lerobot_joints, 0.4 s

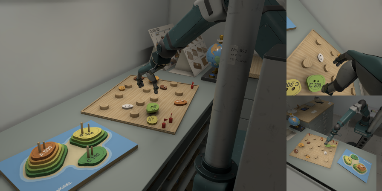R joints -65 44 84 13 -20, 349 623 130, 22 -2 -98, 16 99 2, 76, tips 16 1 124, 21 92 125, 4 92 125. Torso joints 598. Base. Camera -494 63 541, 75 52 -40, 58 -81 3
{"j1.pos": -64.9, "j2.pos": 43.9, "j3.pos": 83.6, "j4.pos": 12.9, "j5.pos": -20.1, "grip.pos": 79, "thumb_x.pos": 15.6, "thumb_y.pos": 1.5, "thumb_z.pos": 124.0, "index_x.pos": 21.1, "index_y.pos": 92.2, "index_z.pos": 125.3, "middle_x.pos": 4.2, "middle_y.pos": 92.5, "middle_z.pos": 125.5, "t1.pos": 598.4, "forward.pos": 0.0, "left.pos": 0.0, "turn_left.pos": 0.0}

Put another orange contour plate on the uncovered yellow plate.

{"j1.pos": -65.0, "j2.pos": 43.9, "j3.pos": 83.5, "j4.pos": 13.0, "j5.pos": -20.1, "grip.pos": 79, "thumb_x.pos": 15.6, "thumb_y.pos": 0.6, "thumb_z.pos": 124.4, "index_x.pos": 21.1, "index_y.pos": 92.0, "index_z.pos": 125.3, "middle_x.pos": 4.2, "middle_y.pos": 92.6, "middle_z.pos": 125.5, "t1.pos": 598.3, "forward.pos": 124.7, "left.pos": 4.3, "turn_left.pos": 4.2}
